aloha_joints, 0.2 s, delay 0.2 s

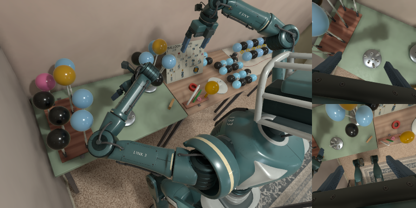R joints 134 11 -112 67 -46 97 -130, 477 -54 469, 0 0 -100, 0 -100 0, 110. L joints 68 46 -57 112 54 -110 64, 497 252 256, 36 23 -90, 26 -96 -14, 110. Torso joints 304. Base. Camera 43 534 908, 41 -47 -78, -51 -83 23
[1.185, 0.795, -0.992, 1.957, 0.949, -1.926, 1.121, 1.00, 2.340, 0.198, -1.960, 1.172, -0.808, 1.700, -2.266, 1.00, 0.304, 0.000, 0.000, 0.000]

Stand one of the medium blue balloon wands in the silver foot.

[1.142, 0.797, -0.967, 1.962, 0.907, -1.929, 1.127, 1.00, 2.340, 0.198, -1.960, 1.173, -0.808, 1.699, -2.266, 1.00, 0.305, 0.000, 0.000, 0.000]
